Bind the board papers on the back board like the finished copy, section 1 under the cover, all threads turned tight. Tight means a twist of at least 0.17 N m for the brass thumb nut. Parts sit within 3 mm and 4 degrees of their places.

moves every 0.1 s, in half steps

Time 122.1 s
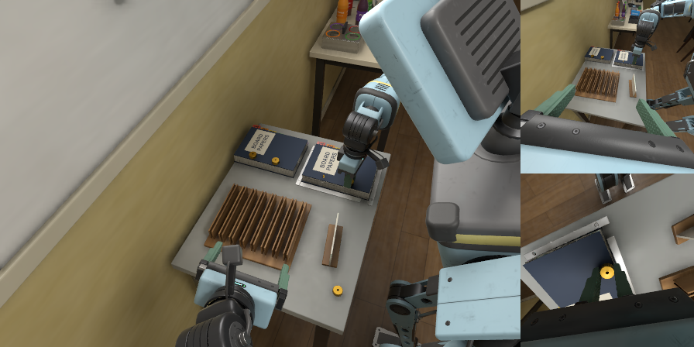C548 R555717431500600501437500422024e605659490 L489646331514554583594520471110e521663239

R500500500499618498500
R500500500499618498500
R500500500499618498500
R500500500499620498500
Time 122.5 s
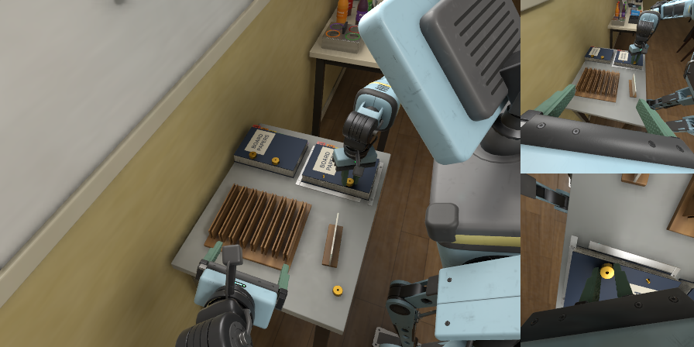C548 R555717431500600500401500487024e606661489 L489646331514554583594520471110e521663239

R500500500499618498500
R500500500499618498500e503510497
R500500500499618498500
R500500500499618498500
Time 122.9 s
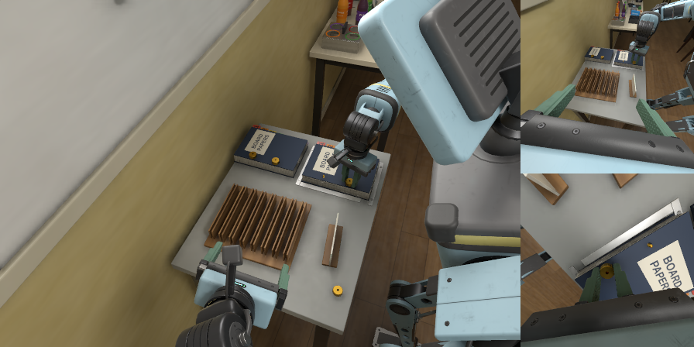C548 R555717431499600501434499575024e607664488 L489646331515554583594520471110e521663239

R498500501499618498500
R498500501499618498500
R498500501499618498500
R498500501497620500500e506512495
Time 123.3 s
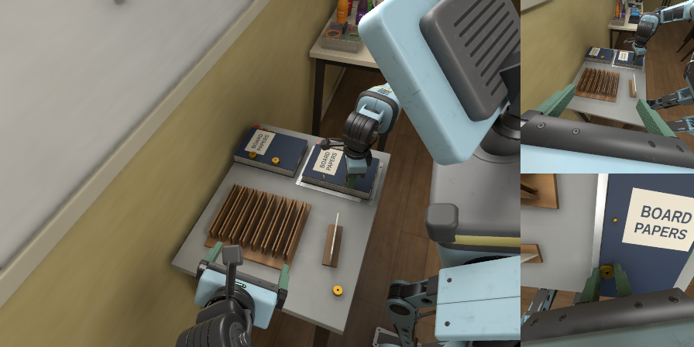C548 R555717431500600501515499599024e608669487 L489646331514554583594520471110e521663239

R498500501497620500500
R498500501497618500500
R498500501499618498500
R498500501499620498500
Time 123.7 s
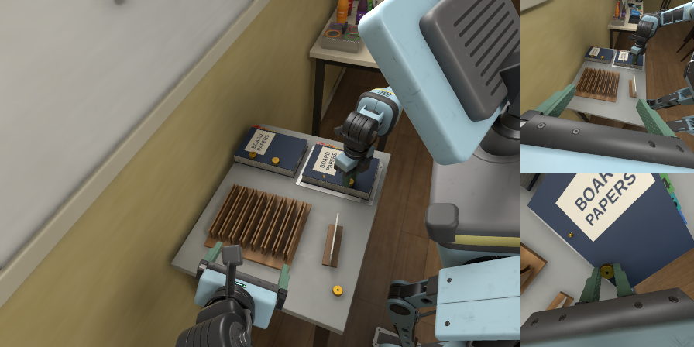C548 R555717431500600500579500561024e609672485 L489646331514554583594520471110e521663239

R498500501500618500500e508516491
R500500503500618500500
R500500503499608498500
R500500503499594498500
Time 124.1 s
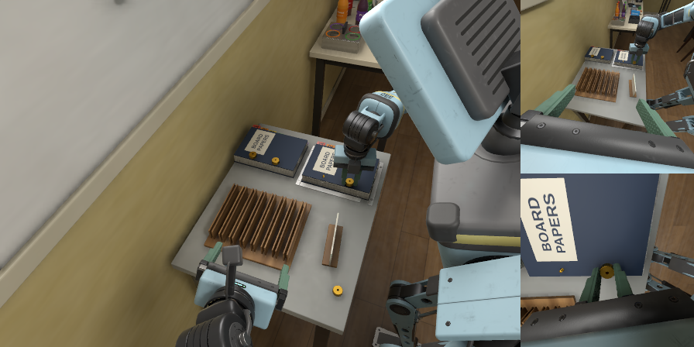C548 R555717431500600500596500474024e611677483 L489646331515554583594520471110e521663239

R500500503500566500500
R500500503500532500500
hold
hold
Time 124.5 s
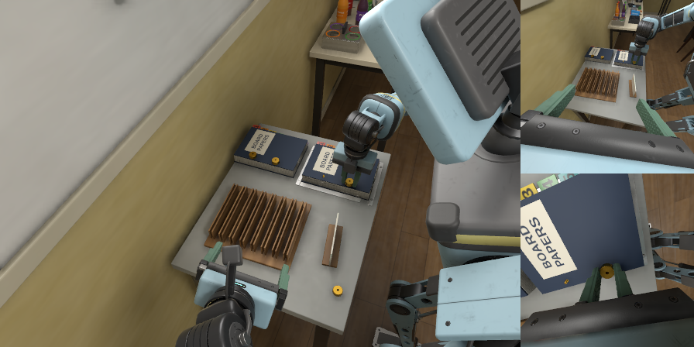C548 R555717431499600500588501453024e611679481 L489646331515554583594520471110e521663239

R500500503502498499510
hold
hold
hold
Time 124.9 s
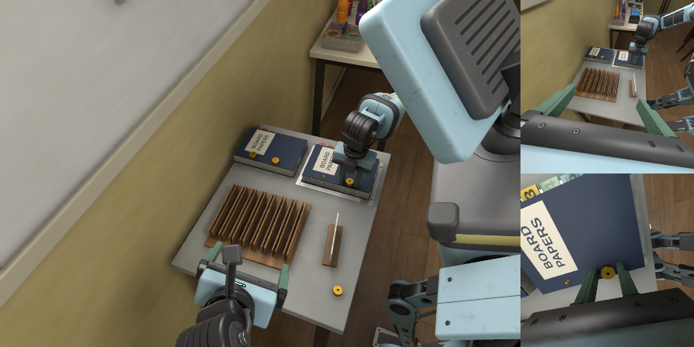C548 R555717431500600501589500453034e611679481 L489646331515554583594520471110e521663239

R500500500500494500500
R500500500500468500500
R500500500500438500500
R500500500500410500500
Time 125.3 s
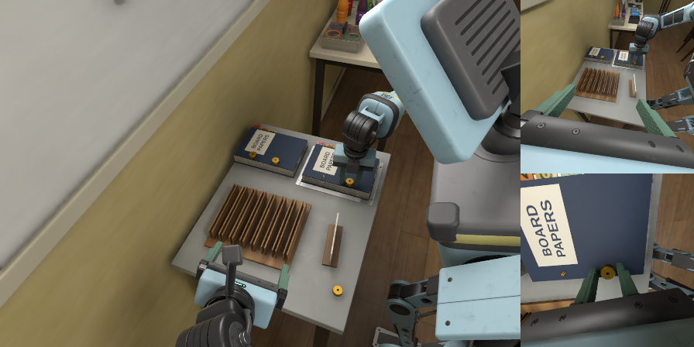C548 R555717431500600501599500483034e611677482 L489646331515554583594520471110e521663239

R499500498501392502500e492474515
R500500497500384503500
R502498499500382500500
R500498500500380500500
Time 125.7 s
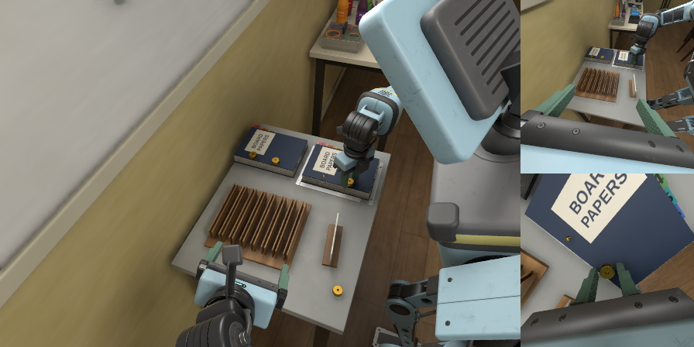C548 R555717431500600500584500554034e609672485 L489646331515554583594520471110e521663239

R500500500501382502500
R500500500501384502500
R500500500501382502500
R500500500500382500500
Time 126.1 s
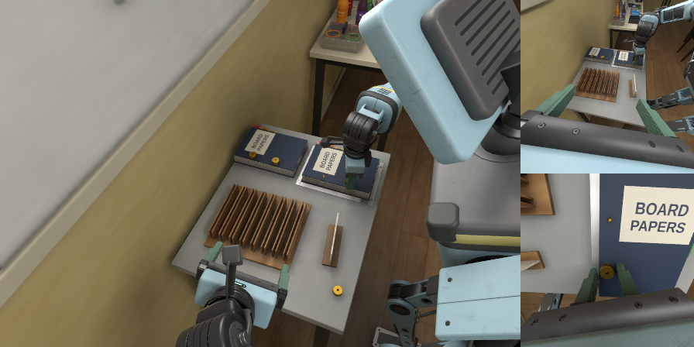C548 R555717431500600501502499600034e608669486 L489646331514554583594520471110e521663239

R500500500500382500500e495478510
R500500500501382502500
R500500500500384503500
R502500499500382500500
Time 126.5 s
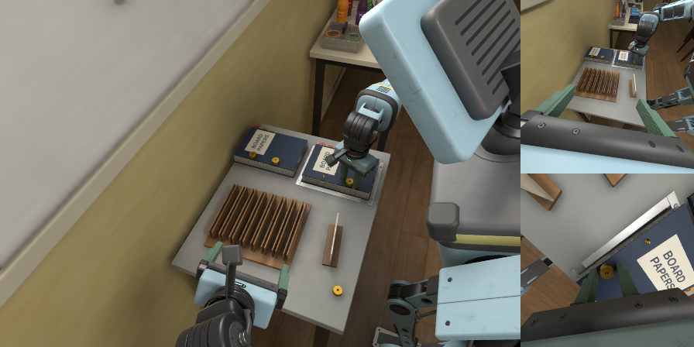C548 R555717431499600500425499566034e607665488 L489646331515554583594520471110e521662239

R500500500500382500500
R500500500501382502500
R500500500501382502500e494480508
R500500500500382500500
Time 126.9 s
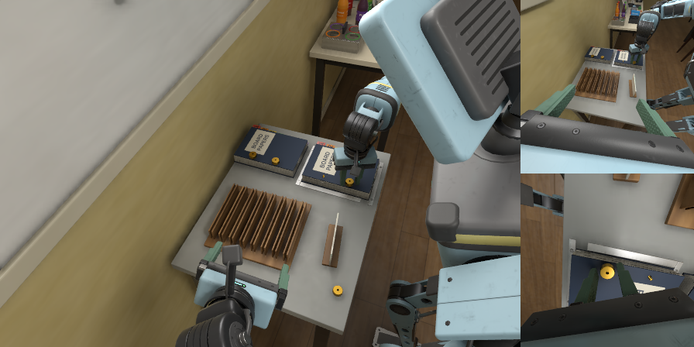C548 R555717431500600501401500485034e606661489 L489646331514554583594520471110e521663239

R500500500500382500500
R500500500498382501500
R500500500501382502500
R500500500501384502500
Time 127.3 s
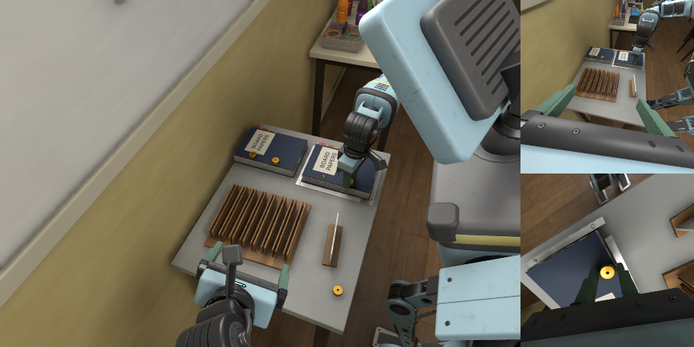C548 R555717431500600501447500415034e605659490 L489646331514554583594520471110e521663239

R500500500501382502500
R500500500500382500500e494482505
R500500500500384500500
R500500500501400502500
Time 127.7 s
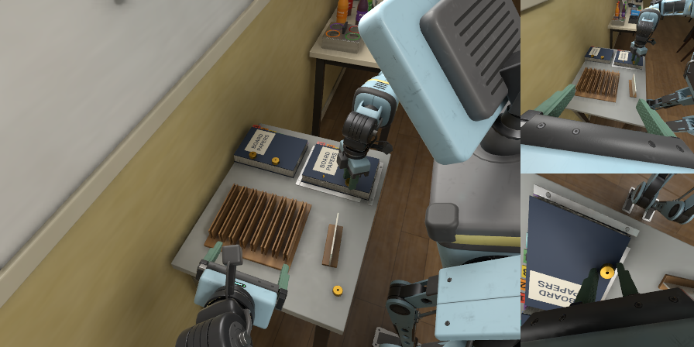C548 R555717431500600500529500404034e604656490 L489646331515554583594520471110e521663239

R500500500501420502478
R500498500500452500500
hold
R500500500500498500500
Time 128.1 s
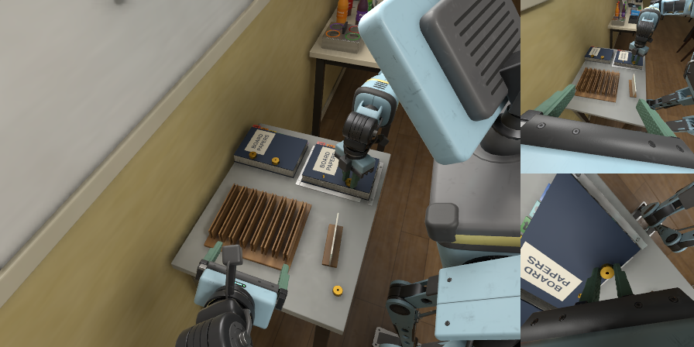C548 R555717431500600500555500417024e603655491 L489646331515554583594520471110e521663239

R500500500500506500500
R500500500500532500500
R500500500500562500500
R500500500499590498500
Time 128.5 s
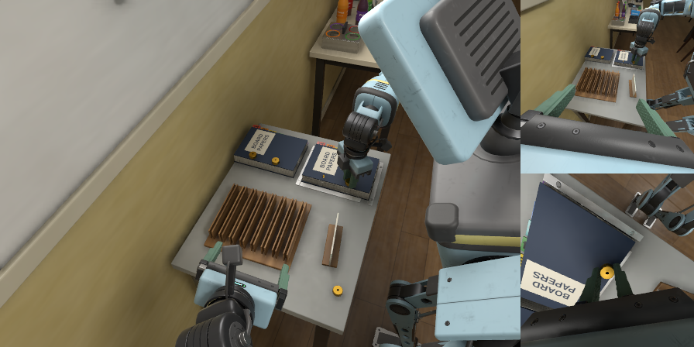C548 R555717431500600501527501404024e604656490 L489646331514554583594520471110e521663239

R500500500499610498500e504506499
R500500500499618498500
R500500500499618498500
R500500500499618498500
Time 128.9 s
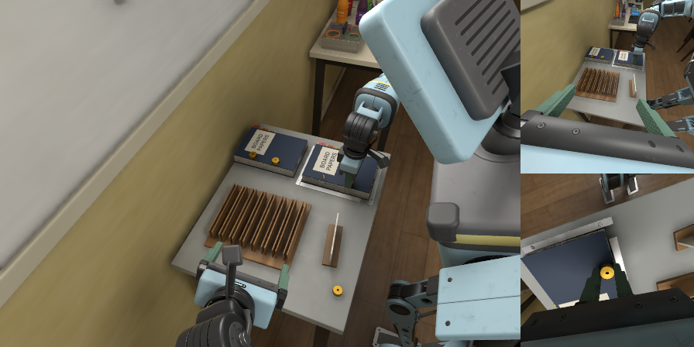C548 R555717431500600501445501417024e604658490 L489646331515554583594520471110e521663239

R500500500497618500500
R500500500497618500500
R500500500499618498500e504508499
R500500500499618498500
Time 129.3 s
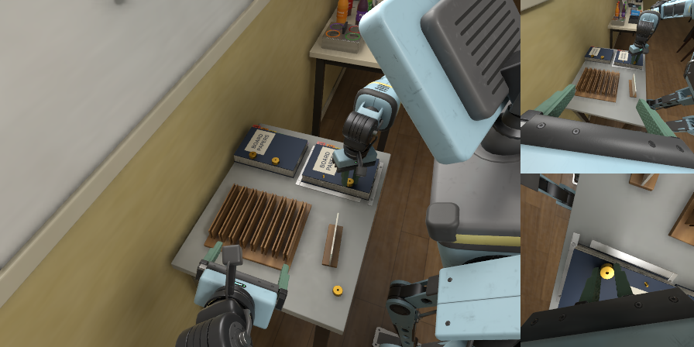C548 R555717431500600500401500489024e606661489 L489646331514554583594520471110e521663239

R500500500499618498500
R500500500499618498500
R500500500499618498500
R500500500499618498500
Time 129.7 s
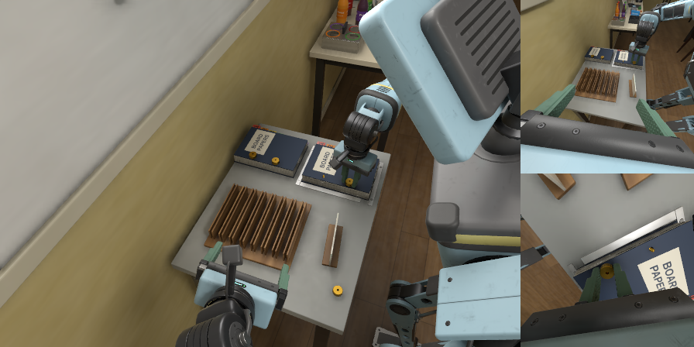C548 R555717431499600500427499569024e607664488 L489646331515554583594520471110e521663239

R500500500499618498500e502512496
R500500500497618497500
R498500501497618497500
R498500501499620498500
